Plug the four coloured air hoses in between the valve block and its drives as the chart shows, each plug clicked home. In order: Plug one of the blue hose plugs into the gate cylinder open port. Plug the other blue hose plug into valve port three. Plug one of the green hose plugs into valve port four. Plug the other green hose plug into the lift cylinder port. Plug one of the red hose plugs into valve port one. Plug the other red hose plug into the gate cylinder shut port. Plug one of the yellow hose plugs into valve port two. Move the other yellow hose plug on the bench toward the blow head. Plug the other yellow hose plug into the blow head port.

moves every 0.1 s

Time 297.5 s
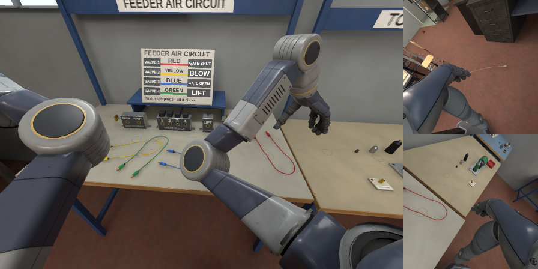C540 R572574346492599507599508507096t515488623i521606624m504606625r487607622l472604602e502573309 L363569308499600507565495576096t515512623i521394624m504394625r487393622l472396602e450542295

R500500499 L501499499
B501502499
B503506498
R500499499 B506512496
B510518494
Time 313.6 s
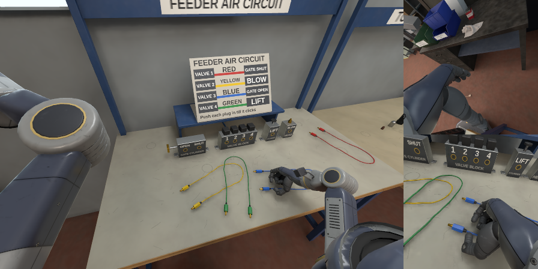C540 R573649342454588494497505600014t517527607i517567607m506544574r490540566l479539560e576634252 L363569308499600507565495576096t515512623i521394624m504394625r487393622l472396602e449542295

R493511497
R496508498
R498506499
hold
R500502498500500500500
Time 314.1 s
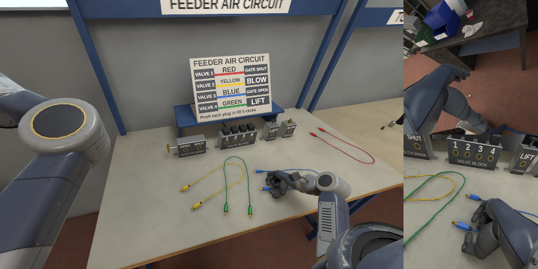C539 R571653341454589495497504600014t517527607i517567607m506544574r490540566l479539560e572636251 L363569308499600507565495576096t515512623i521394624m504394625r487393622l472396602e449542295

Ri500501501
hold
Rt501504500i500497502
R499502499t501505500i500496501
Ri500496501
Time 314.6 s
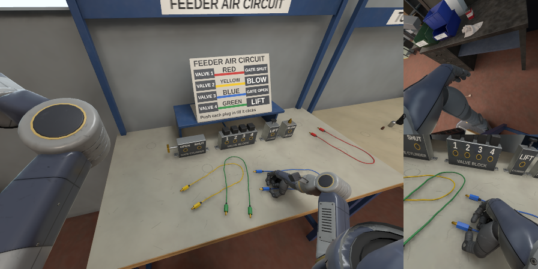C539 R571653342454589495497504600009t518530607i518565607m506544574r490540566l479539560e572636251 L363569309499600507565495576096t515512623i521394624m504394625r487393622l472396602e449542295

R499503498i500495500
Rt500502500
Ri500496501
Rt500502500i501496501
Rt500503500
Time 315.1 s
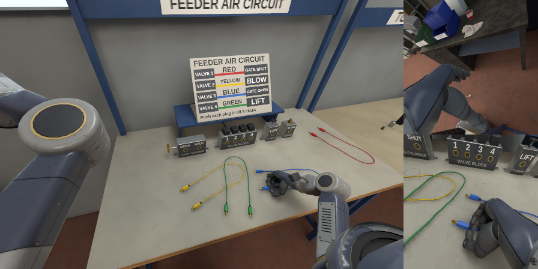C539 R571653341454589495497504600003t518533607i519559607m506544574r490540566l479539560e572636251 L363569309499600507565495576096t515512623i521394624m504394625r487393622l472396602e449542295

Rt500503500i500496501
Rt500503500i500496501
Ri500496501
Rt500499499i499500500
Rt500503498i501497498m500500499r500500499l500500499
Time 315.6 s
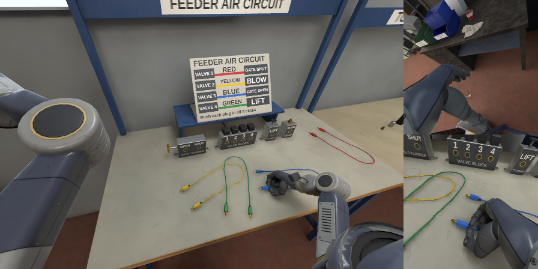C539 R571653341454589495497504600000t518535606i519555607m506544574r490540566l479539560e572636251 L363569309500600507565495576096t515512623i521394624m504394625r487393622l472396602e449542295

Rt500507496i501493496m500500497r500500497l500500497
Rt501510495i502491496
Rm500500497r500500497l501500497
Rm500500497r500500497l501501497
Rm500500497r500500497
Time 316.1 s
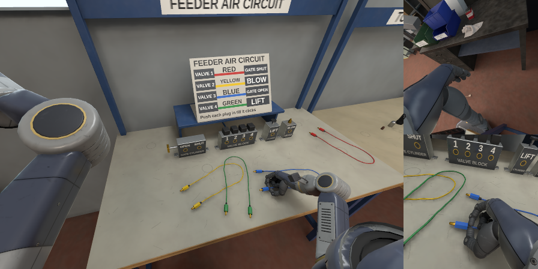C539 R570653341454589495497504600000t518538605i522553606m506544569r490540561l479540555e572636251 L363569309499600507565495576096t515512623i521394624m504394625r487393622l472396602e449542295

Ri499492496m500500497r500500497l500500498
Rm500500497r500500497l500500498
hold
Rt501509496m500500497r500501498l500501498
R501501499
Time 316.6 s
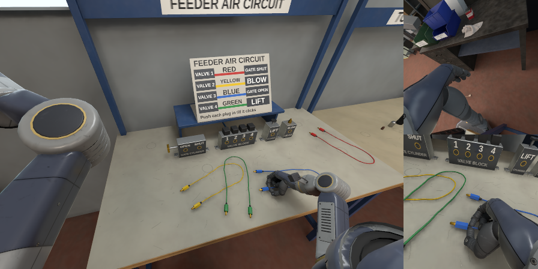C539 R570653341454589495497504600000t518537605i519553606m506544565r491540558l479540552e572636251 L363569309500600507565495576096t515512623i521394624m504394625r487393622l472396602e449542295

hold
Rm500501498r499501499l500501499
hold
hold
Rr500502499
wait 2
R500496499
R499489500
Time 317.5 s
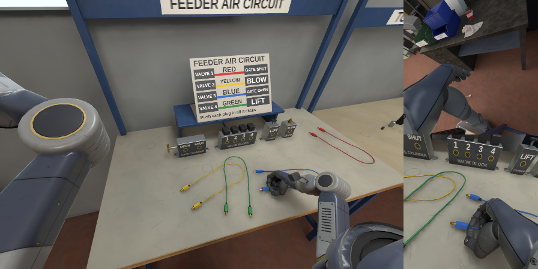C540 R570652341454589495497505600000t517538605i519553607m506545563r490543556l478541551e572636251 L363569309499600507565495576096t515512623i521394624m504394625r487393622l472396602e449542295

R496477501t501508496i501493496
R494467501t501505498i501495498
R487459502499503500500t501504499i501496499
R479456505497507500500
R472468507495512501500t501505498i501495498e514492517
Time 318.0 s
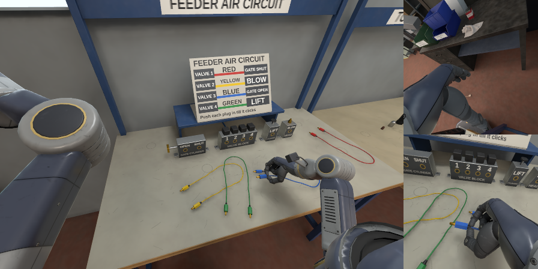C539 R563633344454589495505508600000t517537606i519553608m506545563r490543556l478541551e579632256 L363569308499600507565495576096t515512623i521394624m504394625r487393622l472396602e449542295

R468484509493516501500t501507497i501494497
R466495510493517501500t501508496i501493496
R465500509493517502500t501509495i501492495
R466502508493517502500t501510495i501491495
R467502508493518502500t501511494i501490494
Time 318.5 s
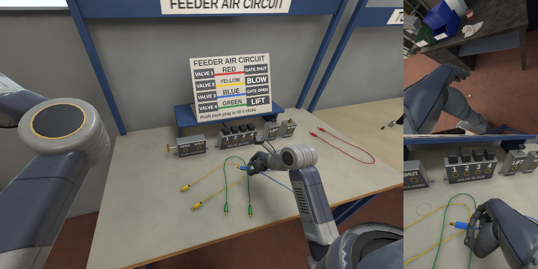C540 R545631349450587499535522591000t517538606i520553608m506545563r490543556l478541551e579631266 L363569308499600507565495576096t515512623i521394624m504394625r487393622l472396602e449542295

R467501509493518503500
R467501509493517504500
R467502509494517504500e494493526
R467502508494518504500
R467501508494518505500
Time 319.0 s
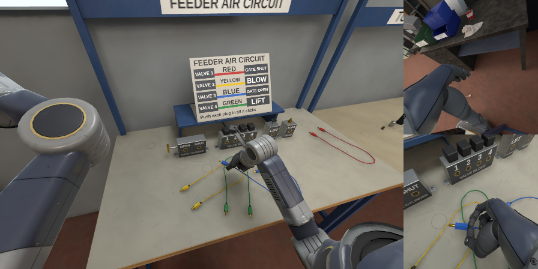C540 R526632355445583506561535571000t517538606i521553608m506545563r490543556l478541551e575628279 L363569308499600507565495576096t515512623i521394624m504394625r487393622l472396602e449542295

R467501508495517505500
R467502508495517505500
R467502508495517506500
R467501508496517507500
R467501508496517507500e480491520
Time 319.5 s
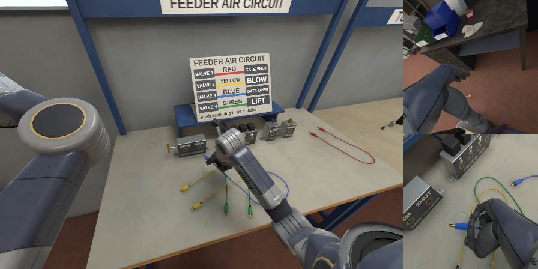C540 R508633361439578517575549545000t517538606i521553608m506545563r490543556l478541551e565625291 L363569308499600507565495576096t515512623i521394624m504394625r487393622l472396602e449542295

R468502508496518507500
R468502508497518507500
R468502508498517507500
R469504508498516507500
R472509508498514506500
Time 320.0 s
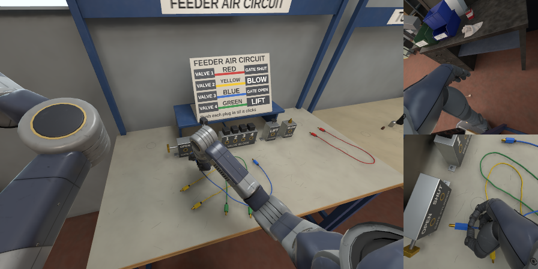C540 R490636366438571532578560517000t517538606i521553608m506545563r490543556l478541551e552621299 L363569308499600507565495576096t515512623i521394624m504394625r487393622l472396602e450542295

R477513509499512505500t502509495i500492495
R483515508500509504500t502508496i500493496
R488513506500506503500t502509495i500492495
R494507502t501508496i500493496
R499501500t501505498i500496498
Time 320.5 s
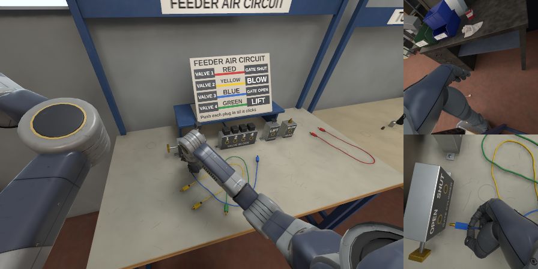C540 R483642370439568539576564507000t517538606i519553608m506545563r490543556l478541551e545620300 L363569308500600507565495576096t515512623i521394624m504394625r487393622l472396602e450542295

hold
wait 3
R502500499
hold
hold
hold
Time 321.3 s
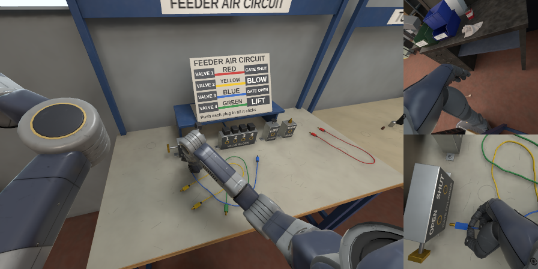C540 R484642370438568539576564508000t516537606i519553608m506545563r490543556l478541551e546620300 L363569308500600507565495576096t515512623i521394624m504394625r487393622l472396602e450542295

R500500502498501499500
R500500504496501499500
R500500507495501499500e495487512
R499500508494501499500
R499499508496501499500
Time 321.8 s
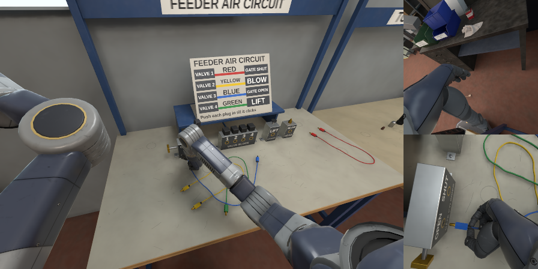C540 R483643374441573534578563501000t516537606i519553608m506545563r490543556l478541551e543616304 L363569308500600507565495576096t515512623i521394624m504394625r487393622l472396602e450542295

R499499508498501500500
R499499506
R499499504
R499500504
R499500504
